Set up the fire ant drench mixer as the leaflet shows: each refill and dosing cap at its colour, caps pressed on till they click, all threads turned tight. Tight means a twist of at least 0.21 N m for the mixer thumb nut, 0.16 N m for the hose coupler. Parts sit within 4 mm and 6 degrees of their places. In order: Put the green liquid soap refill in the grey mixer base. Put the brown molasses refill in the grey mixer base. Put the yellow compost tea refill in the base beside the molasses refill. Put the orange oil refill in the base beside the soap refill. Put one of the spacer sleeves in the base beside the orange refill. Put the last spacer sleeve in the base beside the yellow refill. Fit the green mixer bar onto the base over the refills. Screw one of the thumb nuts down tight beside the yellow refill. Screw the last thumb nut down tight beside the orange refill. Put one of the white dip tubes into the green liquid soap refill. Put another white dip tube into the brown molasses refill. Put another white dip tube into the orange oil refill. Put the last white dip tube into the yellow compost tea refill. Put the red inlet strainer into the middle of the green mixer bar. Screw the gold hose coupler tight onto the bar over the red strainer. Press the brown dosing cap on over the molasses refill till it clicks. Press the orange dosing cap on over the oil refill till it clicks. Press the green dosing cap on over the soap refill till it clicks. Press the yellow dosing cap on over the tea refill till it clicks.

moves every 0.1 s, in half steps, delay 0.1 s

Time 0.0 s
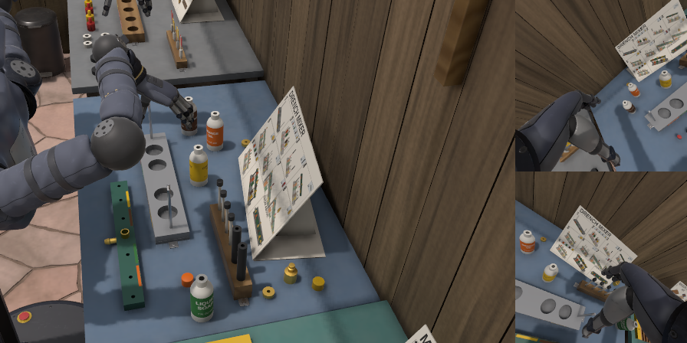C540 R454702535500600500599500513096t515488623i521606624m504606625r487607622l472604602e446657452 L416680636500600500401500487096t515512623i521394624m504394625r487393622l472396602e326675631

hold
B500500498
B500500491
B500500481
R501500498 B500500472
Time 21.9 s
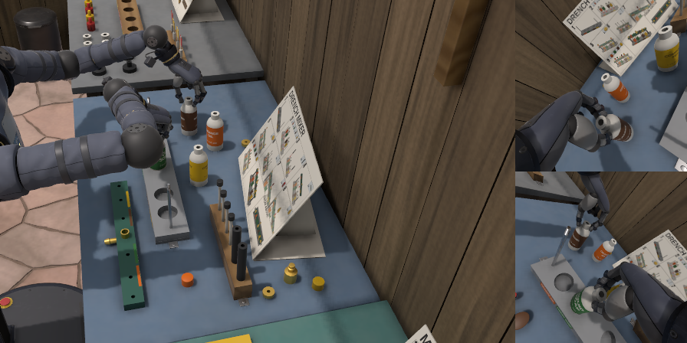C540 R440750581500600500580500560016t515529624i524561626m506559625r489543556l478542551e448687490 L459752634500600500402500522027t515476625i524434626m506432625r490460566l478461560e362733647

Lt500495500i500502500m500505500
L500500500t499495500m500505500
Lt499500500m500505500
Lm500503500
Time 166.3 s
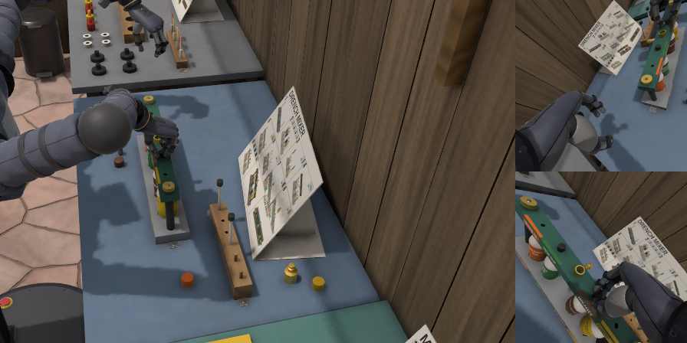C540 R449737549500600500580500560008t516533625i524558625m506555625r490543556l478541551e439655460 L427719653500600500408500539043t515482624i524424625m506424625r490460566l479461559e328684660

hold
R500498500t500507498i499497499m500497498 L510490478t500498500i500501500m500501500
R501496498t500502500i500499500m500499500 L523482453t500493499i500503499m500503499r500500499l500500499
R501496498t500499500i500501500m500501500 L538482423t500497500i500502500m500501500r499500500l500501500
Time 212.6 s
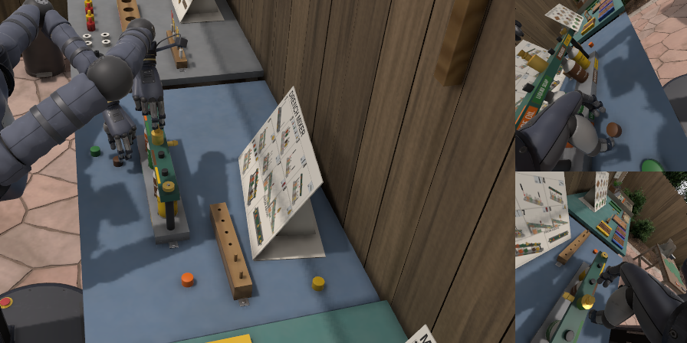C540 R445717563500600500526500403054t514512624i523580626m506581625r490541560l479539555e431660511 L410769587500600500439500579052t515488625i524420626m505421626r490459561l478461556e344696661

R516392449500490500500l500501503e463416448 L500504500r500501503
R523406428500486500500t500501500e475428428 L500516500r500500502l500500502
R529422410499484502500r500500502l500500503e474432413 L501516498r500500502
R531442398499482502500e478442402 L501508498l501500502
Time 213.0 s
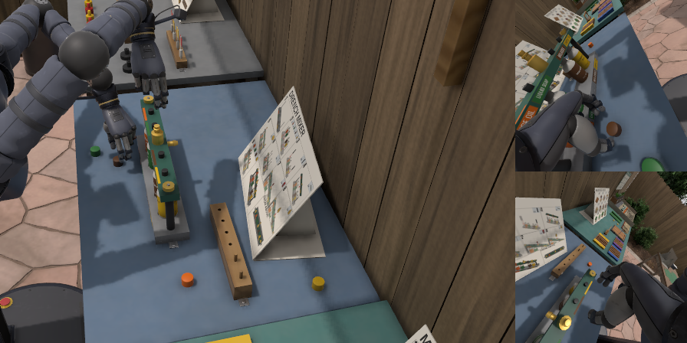C540 R449694550500600500534500406054t515512624i523581625m506581625r490541564l478540558e423641500 L410770588500600500440500580053t515487624i524419626m506419625r490460565l478461558e343696661

R532464389500480500500r500499501e492464387
R535484384500478500500r500499501l501500501e500482380
R536506382498478499500e487484386
R536526387498480499500e487494391
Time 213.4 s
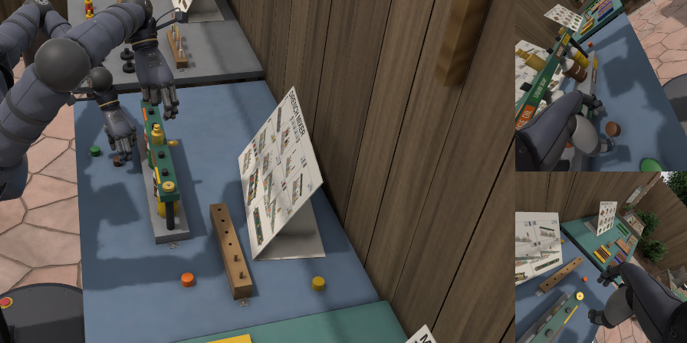C540 R455688529500600501547501412053t515513624i523581625m506581625r490541566l478539559e420632475 L410770587500600500440500580053t515487624i524419626m506419625r490460566l479461560e344696661

R533542392500480500500e500516392
R531558398500480500500e515540391
R529572406498484499500
R527586414498486499500
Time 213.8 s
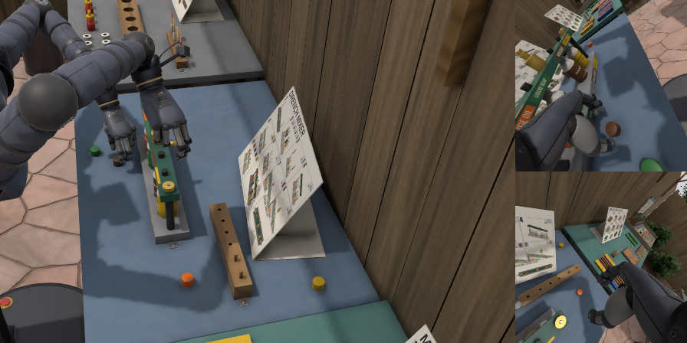C540 R463697505500600501561501420053t515513624i523581625m506581625r490540566l479539560e420635450 L410770587500600500440500580053t515487624i524419626m506419625r490460566l479461560e344696661

R523594425498486499500
R518602437500488500500e522570434
R515608446500490500500e531590439
R514614455500492500500e533602447
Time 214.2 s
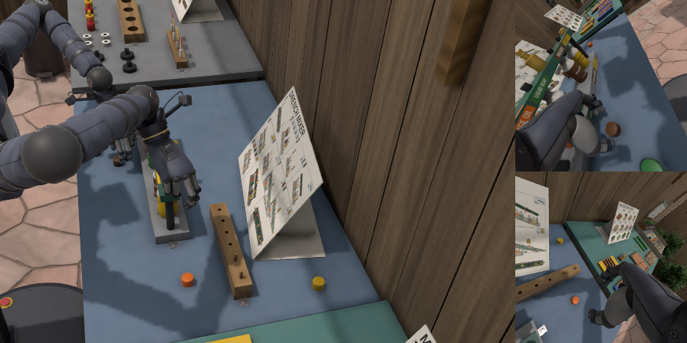C540 R469721486500600500569500428053t515513624i523581625m506581625r490540566l479539560e424649433 L410770587500600500440500580053t515487624i524419626m506419625r490460566l479461560e344696661

R512616463500494500500e529602459
R510618471498496499500e526600471
R505614480499496497500e521584484
R503608488501498498500e517572491
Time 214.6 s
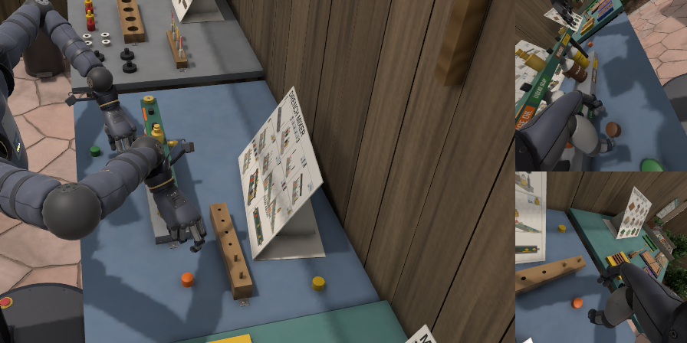C540 R471747478500600499573500431053t515513624i523581625m506581625r490540566l479539560e431671423 L410770587500600500440500580053t515487624i524419626m506419625r490460566l479461560e344696661

R501594494e516560500
R500576496e512552503
R501556498e507542500
R500538500 Le504496500
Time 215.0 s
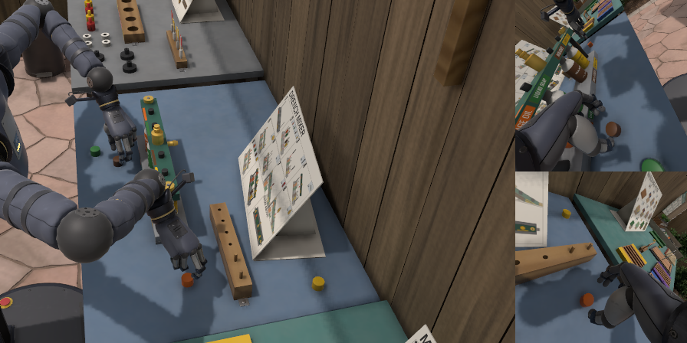C540 R472766477500600500573500432053t515513624i523581625m506581625r490540566l479539560e435685423 L410770587500600500440500580053t515487624i524419626m506419625r490460566l479461560e344696661

R498520499
R500508500
R500502500
hold
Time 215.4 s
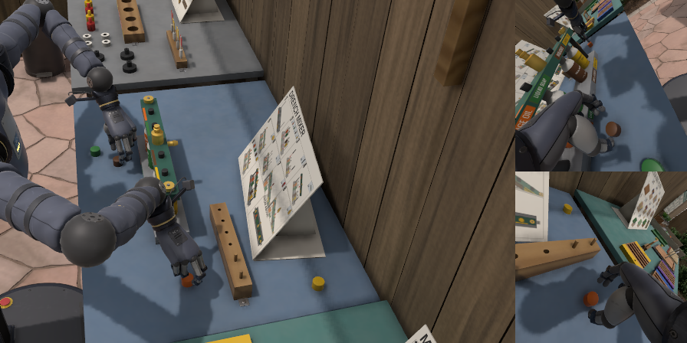C540 R472771477500600500573500432053t515513624i523581625m506581625r490540566l479539560e435688423 L410770587500600500440500580053t515487624i524419626m506419625r490460566l479461560e344696661

hold
L496518502t500495500i500505500m500505500
L493534505
L493534505t500495500i500505500m500505500
L493524505t500496500i500506500m500505500
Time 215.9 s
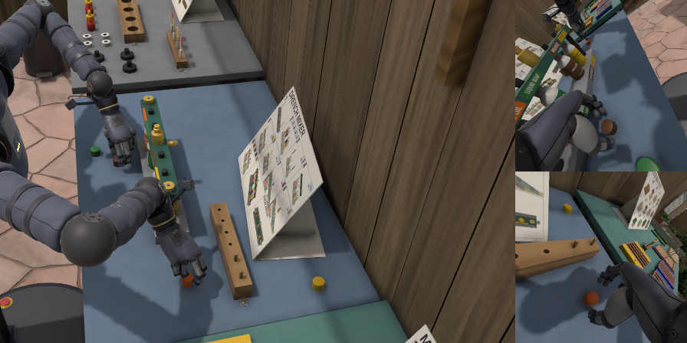C540 R472770477500600500573500432053t515513624i523581625m506581625r490540566l479539560e435688423 L409775588500600500440500580045t515483624i524423626m506424625r490460566l479461560e344697661

L496512502t500496500i500506500m500505500
Lt500496500i500506500m500505500
Lt500496500i500506500m500505500
Lt500496500i500506500m500505500
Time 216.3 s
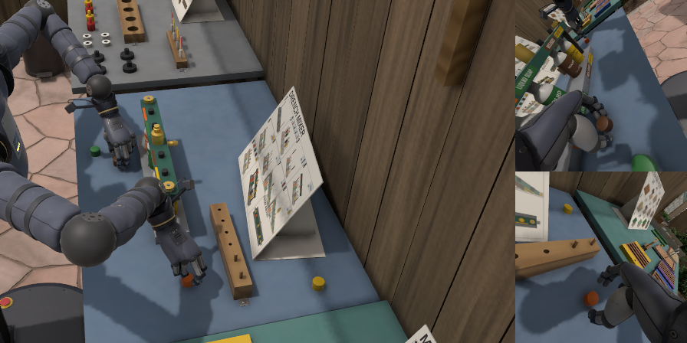C540 R472770477500600500573500432053t515513624i523581625m506581625r490540566l479539560e435688423 L409778589500600500440500580034t515479624i524430626m506429625r490460566l479461560e344698661

Lt500496500i500506500m500505500
Lt500496500i500506500m500505500
Lt500495500i500507500m500505500
Lt499500500i500501499m500505500
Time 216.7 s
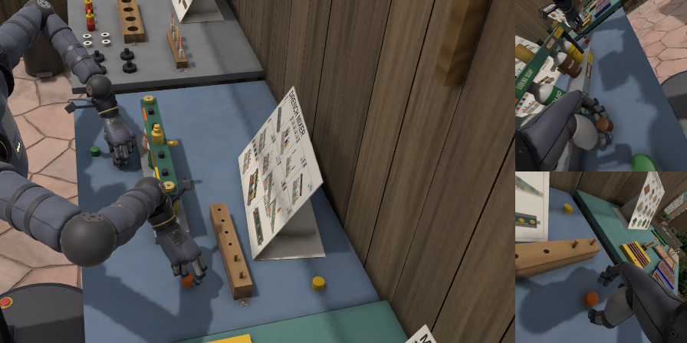C540 R472770477500600500573500432053t515513624i523581625m506581625r490540566l479539560e435688423 L409777588500600500440500580025t515476625i524437626m506435625r490460566l479461560e344698661

Lt500494499i499504499m500502499r500500499
Lt501483495i498508497m500505497r500500497l500500498
Lt503473492i498512496m499509495
Lt503473491i498513495m499511495r500500497l501500497
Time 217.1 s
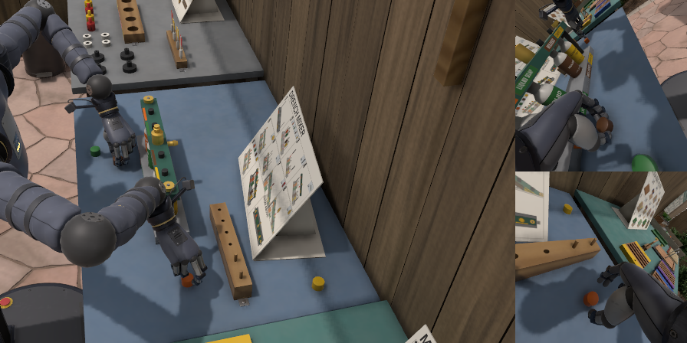C540 R472770477500600500573500432053t515513624i523581625m506581625r490540566l479539560e435688423 L409777588500600500440500580021t515474624i524438626m506436625r490460565l479461559e344698661

L498496499i498514495m499512495r500500497l501499497
L499474497r500500497
L500448493500498500500i497514495r500500497l500500498
L499422474500496500500t502475492r500500497l500500498
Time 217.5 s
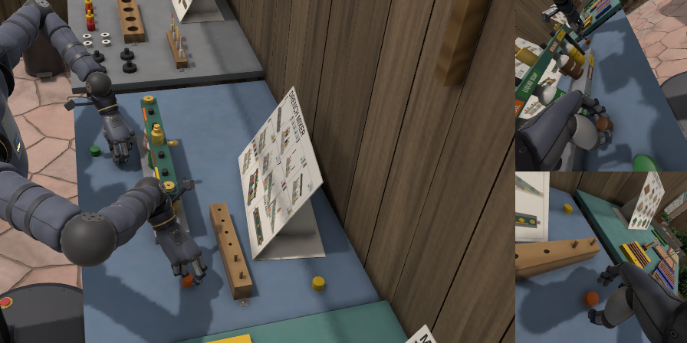C540 R472770477500600500573500432053t515513624i523581625m506581625r490540566l479539560e435688423 L409773588500600500440500580020t515473624i525439625m506437625r490460561l479460555e343698661

L500404452500494500500e517468498
L504402433500492500500r500499497l500499498e549456491
L514406420500488500500e576456484
L525414413500486500500e599450472
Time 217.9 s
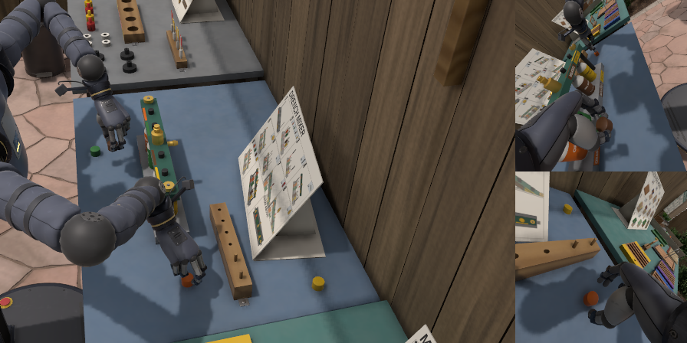C540 R472770477500600500573500432053t515513624i523581625m506581625r490540566l479539560e435688423 L409753576501600500435500576020t515473624i524439626m506437625r491460558l479460553e347691660

L537420413499484502500r499499499l500499499
L555426417499482502500
L570432423500482500500
L586440436500482500500r500499499l500499499
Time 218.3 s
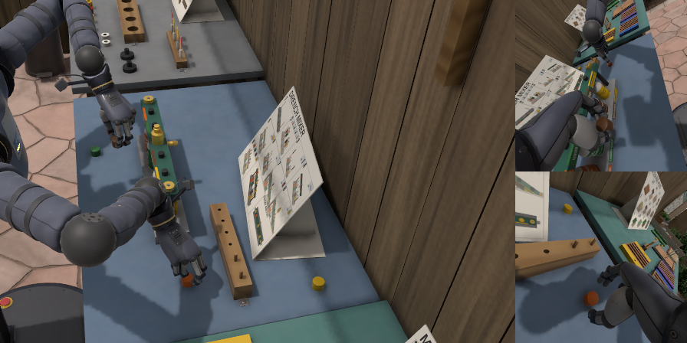C540 R472770477500600500573500432053t515513624i523581625m506581625r490540566l479539560e435689423 L419736558500600500426500568020t515473624i524439626m506437625r490459557l478459552e371679651

L595450451498482499500e568460438
L595466472498484499500e552476450
L586482487498486499500e538488462
L568498498501490498500e528502475
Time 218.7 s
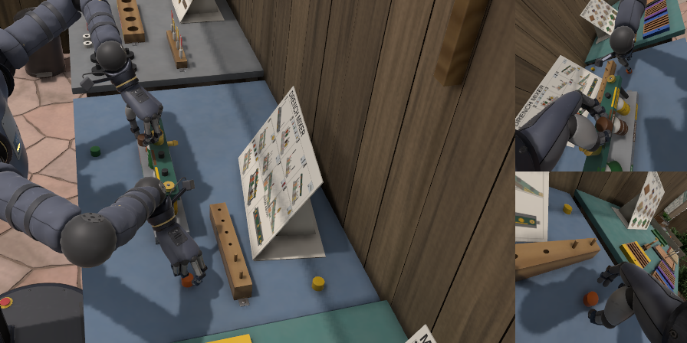C540 R472770477500600500573500432053t515513624i523581625m506581625r490540566l479539560e435688423 L440726548499600500418499557020t515473624i524439626m506437625r490458556l478458551e387670638

L549510503501494498500e520510486
L526518503e510512494
L508520502
L499516502
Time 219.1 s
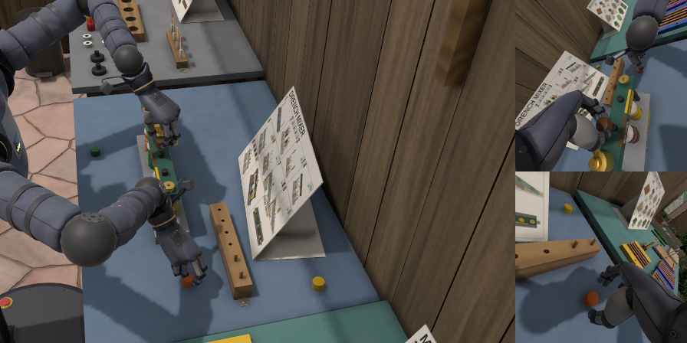C540 R472771477500600500573500432053t515513624i523581625m506581625r490540566l479539560e435688423 L449729549499600500416499554020t515473624i524439626m506437625r490458556l478458551e392671634

L499508502
L500504500
hold
hold
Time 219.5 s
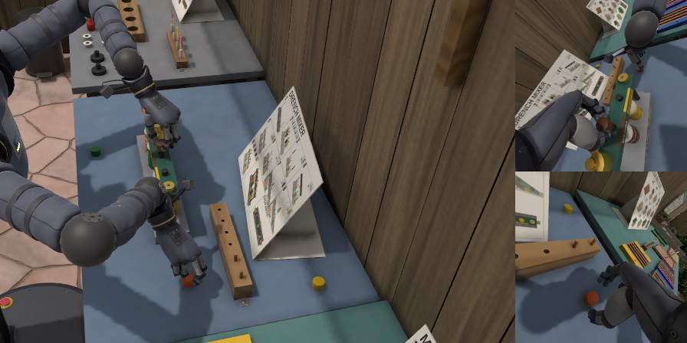C540 R472770477500600500573500432053t515513624i523581625m506581625r490540566l479539560e435688423 L449730549500600500416500554020t515473624i524439626m506437625r490458556l478458551e393673634

hold
hold
hold
L497498501
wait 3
L497508498
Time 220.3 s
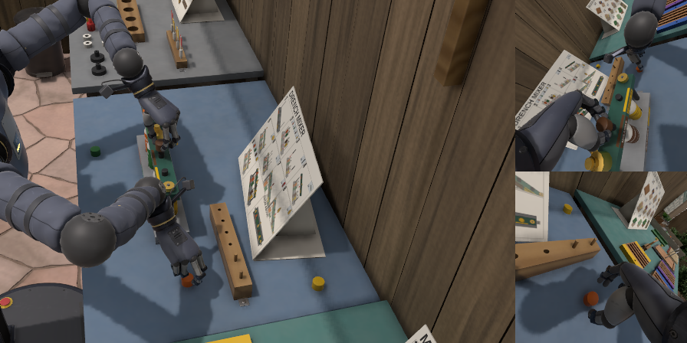C540 R472770477500600500573500432053t515513624i523581625m506581625r490540566l479539560e435688423 L449730549500600500416500554020t515473624i524439626m506437625r490458556l478458551e392673634

L496516495
L498524496
L498526499
L500526500
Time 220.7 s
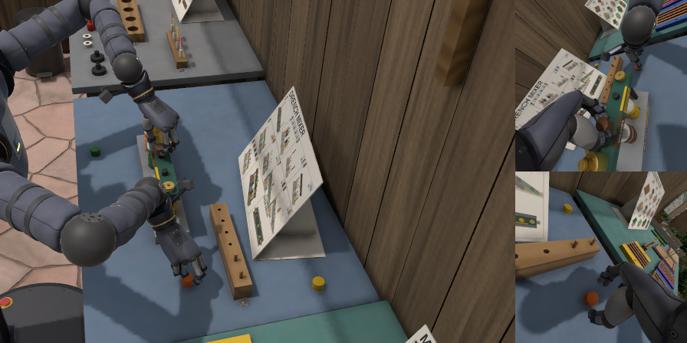C540 R472770477500600500573500432053t515513624i523581625m506581625r490540566l479539560e435688423 L448733548500600500416500554020t515473624i524439625m506437625r490458556l478458551e393674634

L500522500
L497518501
L497518501
hold
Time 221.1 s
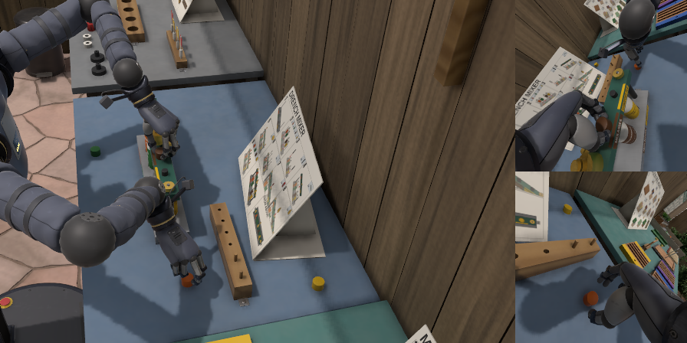C540 R472770477500600500573500432053t515513624i523581625m506581625r490540566l479539560e435688423 L448737548501600500416501554020t515473624i524439625m505437625r490458556l478458551e394677634

L499512502
L499504502
L497496501
L497492501
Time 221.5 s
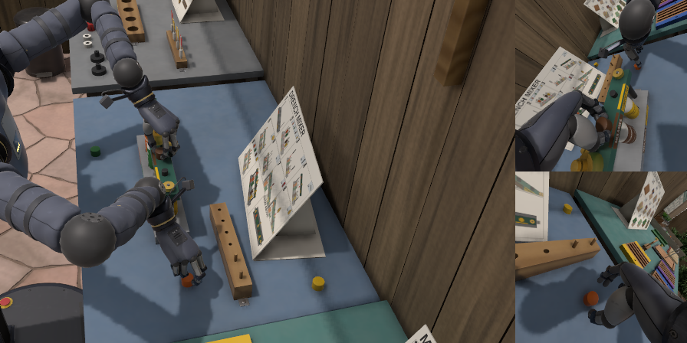C540 R472771477500600500573500432053t515513624i523581625m506581625r490540566l479539560e435689423 L448737548500600500416500554020t515473624i524439625m505437625r490458556l478458551e394677634

L497490501e498490499
Le498490499
hold
hold
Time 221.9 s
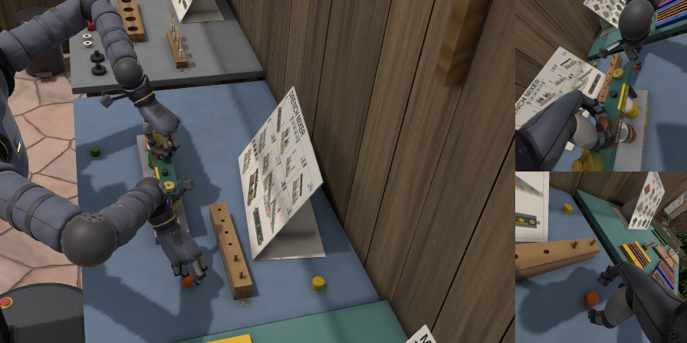C540 R472771477500600500573500432053t515513624i523581625m506581625r490540566l479539560e435688423 L448737548500600500416500554020t515473624i524439626m505436625r490458556l478458551e394676634

R497516501t500505500i500495500m500495500
R496534500
R496532500t500505500i500495500
R496522500t500504500i500495500m500496500
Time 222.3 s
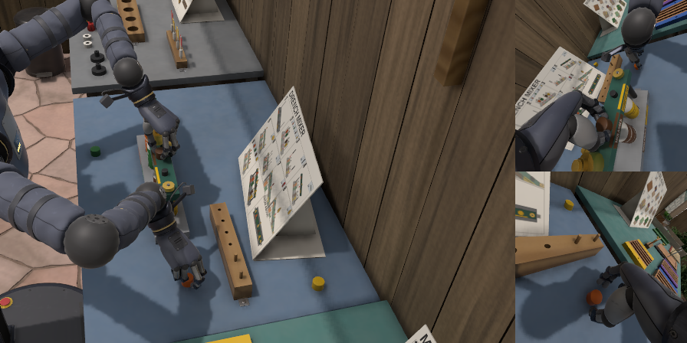C540 R472775477500600500573500432045t515517624i523577626m506577625r490540566l479539560e436690424 L448737548500600500416500554020t515473624i524439626m505436625r490458556l478458551e394676634

Rt500503500i500495500m500496500
R497502501t500503500i500495500m500496500
Rt500503500i500495500m500496500
Rt500504500i500495500m500496500
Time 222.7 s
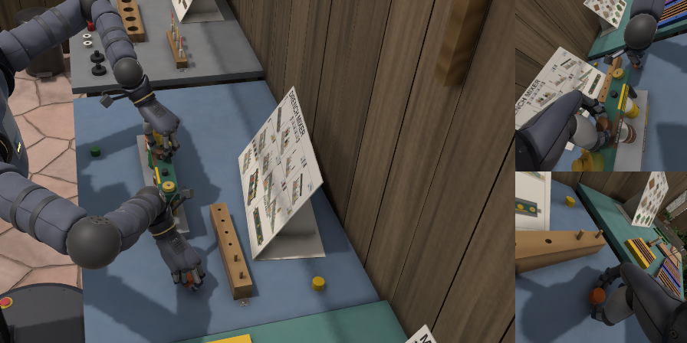C540 R471778477500600500573500432036t515520624i523571626m506572625r490540566l479539560e437692425 L448736548500600500416500554020t515473624i524439626m505436625r490458556l478458551e394676634

Ri500495500m500496500
Rt500504500i500495500m500496500
Rt500504500i500495500m500496500
Rt500504500i500494500m500496500
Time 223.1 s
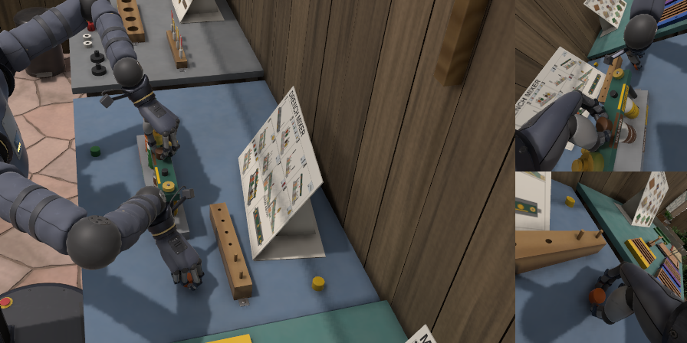C540 R471778477500600500573500432027t515524624i523565626m506567625r490540566l479539560e437692425 L448736548500600500416500554020t515473624i524439626m505436625r490458556l478458551e394676634

Rt500499500i500499499m500496500
Ri500500499m500496500
Rm500496500
Rt500503500i500499500m500501500
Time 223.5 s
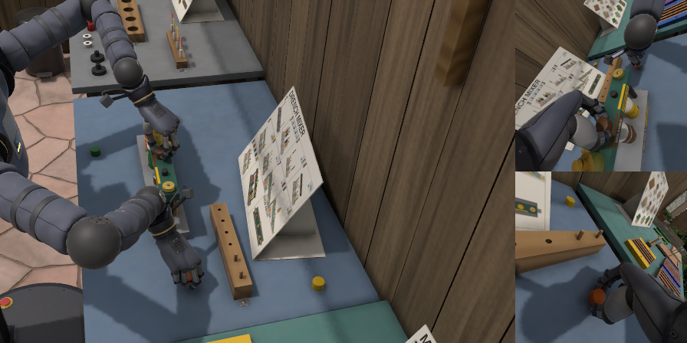C540 R471778477500600500573500432026t515523624i524564625m506563625r490540566l479539560e437692425 L448736548500600500416500554020t515473624i524439626m505436625r490458556l478458551e394676634

Rt501512498i499495499m500497499r500500499l500500499
Rt501517496i499493498m500495497r500500497l500500497
Rt501514497l501500497
R496498500t501515496i499492498m500493497r500500497
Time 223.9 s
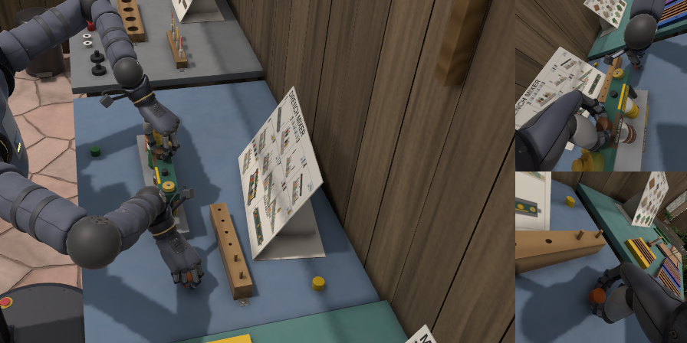C540 R471778477500600500573500432023t515526624i524563625m506563625r490540565l479539559e437692425 L448736548500600500416500554020t515473624i524439626m505436625r490458556l478458551e394676634

Rt501517496i499491498m499492497r500500497l501501497
Rt502518495i499491497
Rt502519495i498490497m499491497r500500497l500500498
Rr500500497l500500498
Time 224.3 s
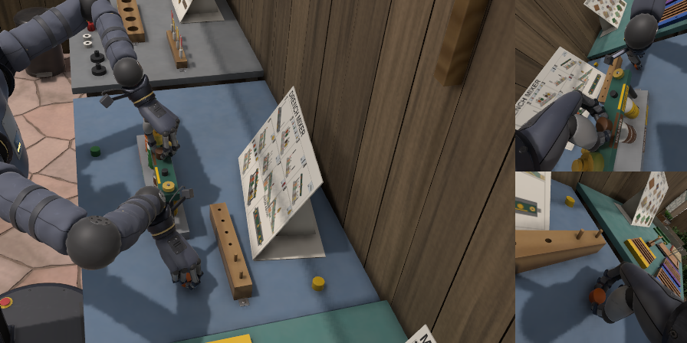C540 R471778477500600500573500432022t515526624i524562625m506563625r490540561l479540555e437692425 L448736548500600500416500554020t515473624i524439626m505436625r490458556l478458551e394676634

R499484502 L497490501t501487497i499507498m500506498
R499460502500498500500 Lt500501500i500501500m500501500
R496428507500496500500r500501498l500501498 L497488501t500501500i500499500m500499500
R494402515500494500500 Lt500502500i500497500m500497500
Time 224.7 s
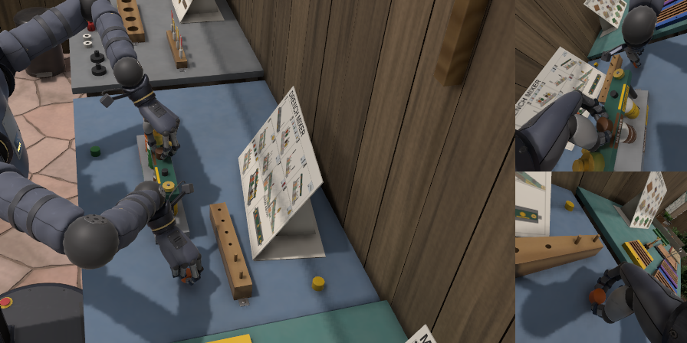C540 R471772477500600500574500432022t515526624i523562625m505562625r490540558l479540553e436690424 L448736548500600500416500554023t515475625i524438626m505436626r490458556l478458551e394675634

R489388531500490500500t502521494i499490497m500491496 L497482501t500502499i499497499m500496499
R485388547500484500500t502523493i499488496m500490496r499501499l500501499 L497464501t500506499i500490499m500492499r500501502l500501501
R483394562499476502500t503526492i498487496m500489495e504444525 L486446513500506500500t500513500i500483500m500485500r500503503l501502505
R479402576499472502500r499502499 L465440533500514500500t500510500i500486500m501488500r500501506l500501503
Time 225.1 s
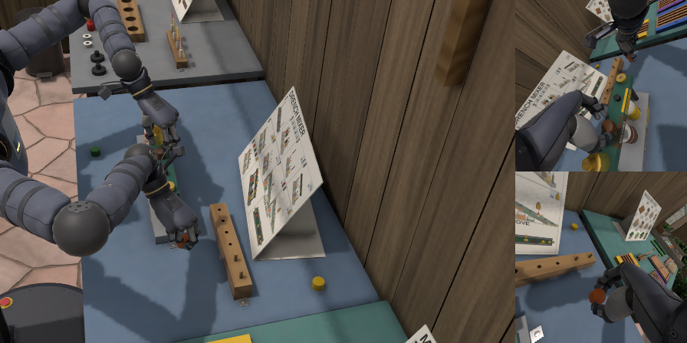C540 R469747485500600500580500440021t514526624i524562625m506562625r490541556l478541551e434681423 L448729548500600500416500555035t515479624i524430625m505429625r490459557l478458552e393673634

R474412589500468500500 L440450555499526502500r500501504l501502505
R472422597500464500500 L417474575499536502500r500500503l500501504e408516574
R470432603500462500500 L404500585500540500500r500500502
R469442609500460500500 L403518587500542500500r500500502
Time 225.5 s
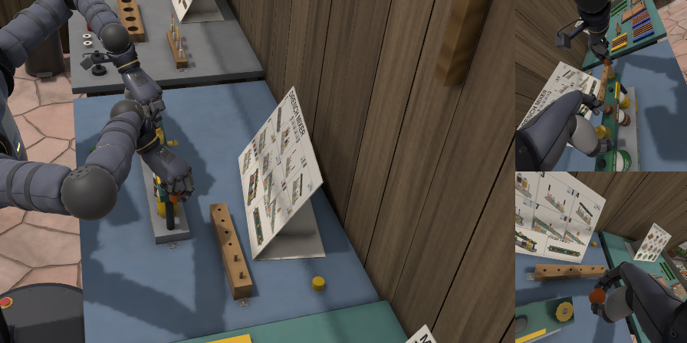C540 R463729505500600500593500463021t515526624i523562625m506562625r490543556l478542551e437669433 L433721561501600500430501571053t515488624i524419625m506419625r490460562l478461557e378673646

R467452613500458500500 L405534584501542503500r500500502l501500502
R466460614500458500500e512464579 L406546582501540503500r500500502
R468466615502458501500 L411558578501538503500r500500502
R467472617502456501500 L415568575501538503500
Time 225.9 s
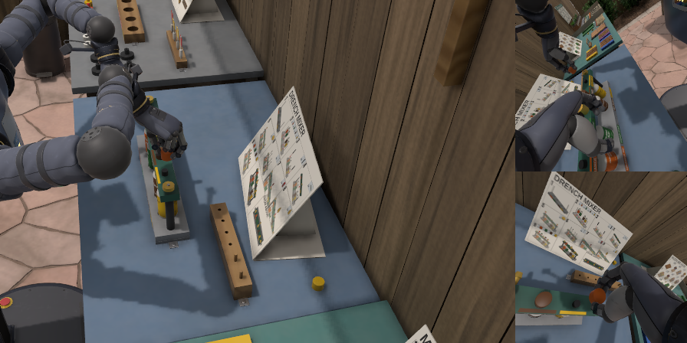C540 R455718530500600499600500494021t515526624i523562625m506562625r490543556l478542551e440661450 L412728580501600500455501589054t515488624i524419625m506419625r490460565l479461560e352685659

R466480619502456501500 L420578569501536503500
R466486619502456501500 L428590564501532503500
R467494620502454501500 L438598554501526503500
R466500622503454499500 L454600540501520503500
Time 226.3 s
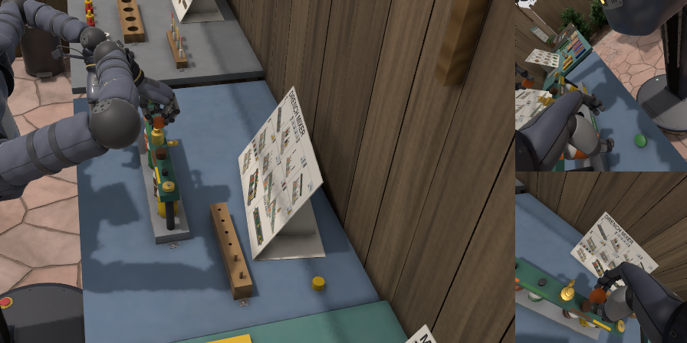C540 R447714557500600499596501528021t515526624i523562625m506562625r490543556l478542551e442658469 L396747595501600500479500598054t515488624i524419625m506419625r490460566l479461560e329695661

R467508620503456499500e496512586 L469594526502514501500t500499500
R468518618503456499500e495518585 L483582513
R471526610503458499500 L493562508500502500500
R474536596502464501500 L499540502
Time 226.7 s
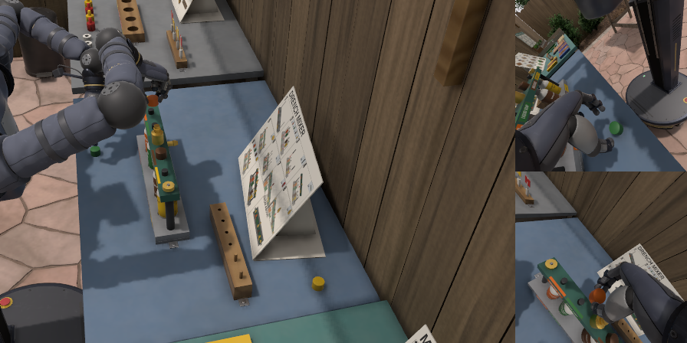C540 R439717584500600499581500559021t515526624i523562625m506562625r490543556l478542551e441661489 L389766600500600500487500599053t515487624i524419625m506419625r490460566l479461560e323698660

R481544572502472501500 L500522500
R489548547503482499500e505550535 L499508497
R496542523503492499500e512558519 L499500497
R499532506e512548507
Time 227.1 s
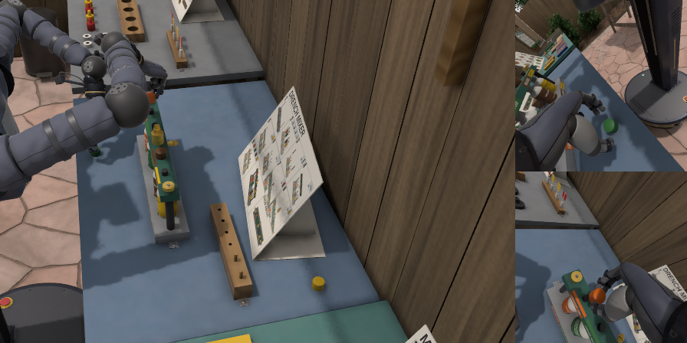C540 R435725598500600499569501573021t515526624i523562625m506562625r490543556l478542551e441670501 L389771600500600500487500599053t515487624i524419625m506419625r490460566l479461560e324699660

R501522498501500498500e509532501
R501514498e506522497
Re504514498
R501502498
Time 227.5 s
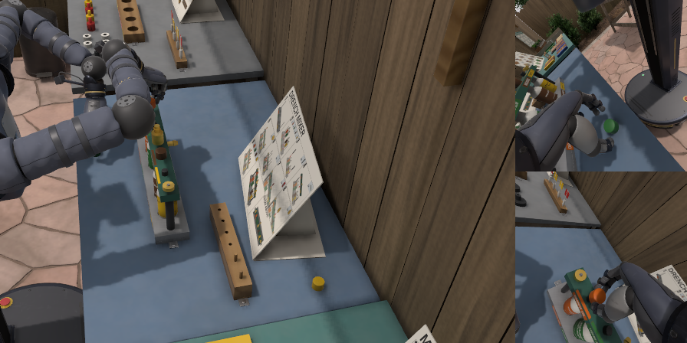C540 R435730599500600500568500573021t515526624i523562625m506562625r490543556l478542551e443678503 L389771600500600500487500599053t515487624i524419625m506419625r490460566l479461560e324699660

hold
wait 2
Rt502525491i498487495
hold
hold
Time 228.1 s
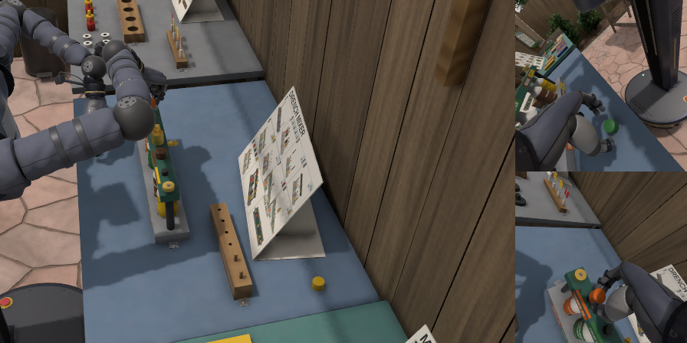C540 R435730598500600500568500573021t514526624i523562625m506562625r490543556l478542551e443679502 L389770600500600500487500599053t515487624i524419625m506419625r490460566l479461560e324699660

R503500499t502522493i499489496m500490496
Rt502517495i499491497m500492497
R500500500
hold
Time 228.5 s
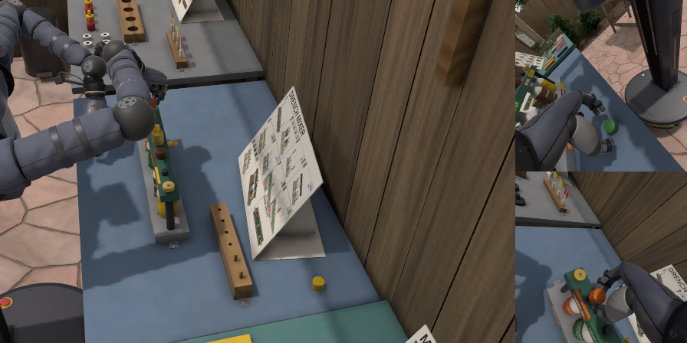C540 R435730598500600500568500573021t514526624i524562625m506563625r490543556l478542551e443679502 L389770600500600500487500599053t515487624i524419625m506419625r490460566l479461560e324699660

hold
R500506500
R499516502
R499524502
R500526500
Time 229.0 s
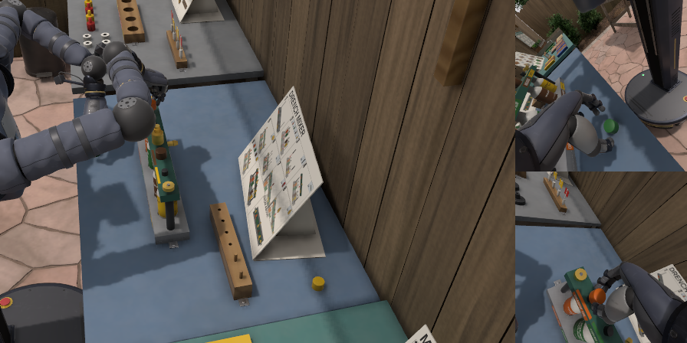C540 R435732599500600500568500573021t514526624i524562625m506563625r490543556l478542551e443680503 L389770600500600500487500599053t515487624i524419625m506419625r490460566l479461560e324699660

R500524500e504524500
R500522500e505530499
R498518499e503528502
R498520499t503521495i498491497m500492497e504524498
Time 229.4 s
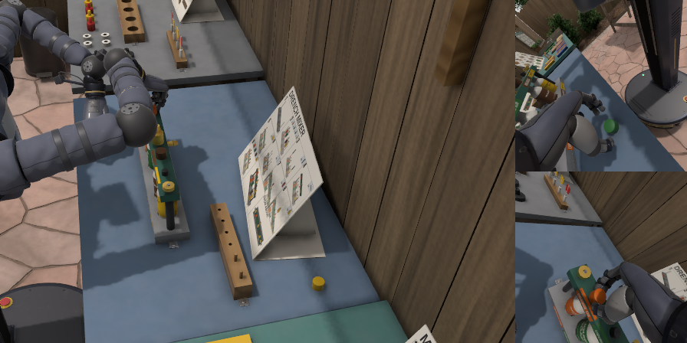C540 R435737599500600500568499573021t514526624i524561625m506562625r490543556l478542551e443684503 L389770600500600500487500599053t515487624i524419625m506419625r490460566l479461560e324699660

R500518500t503523493i498489496m500490496e502518501
R501514498t504525492i498488496m500489496
R501506498t504526492
R500498500i498489497
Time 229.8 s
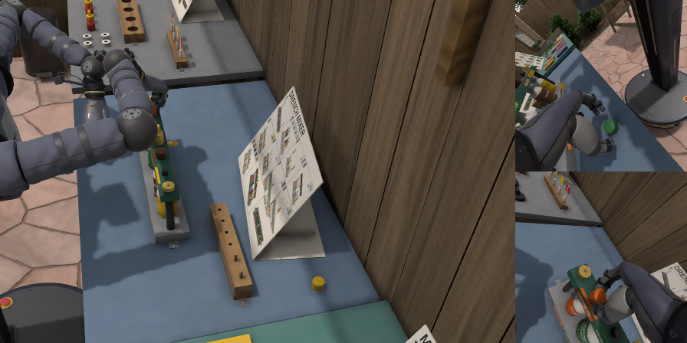C540 R435737599501600501568499573021t514526624i524561625m507562624r490543556l478542551e444687503 L389770600500600500487500599053t515487624i524419625m506419625r490460566l479461560e324699660

R500494500
R500492500
Rt502518495i499491497m499492496
Rt502520494i499490496m499490495
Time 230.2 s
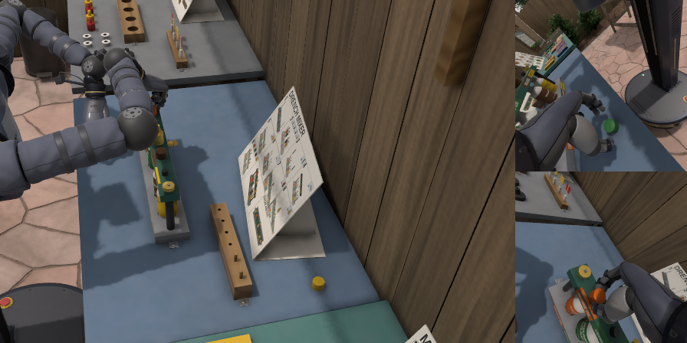C540 R435736599500600500568500573021t514526624i524562625m506563625r490543556l478542551e444686503 L389770600500600500487500599053t515487624i524419625m506419625r490460566l479461560e324699660

Rt502523493i498489496m499489495
Rt503526492i498488496m499488495
L500504500t500496500i500504500m500504500
L500518500t500495500i500505500
L499532497t500495500i500505500m500505500
L499532497t500496500i500505500m500504500
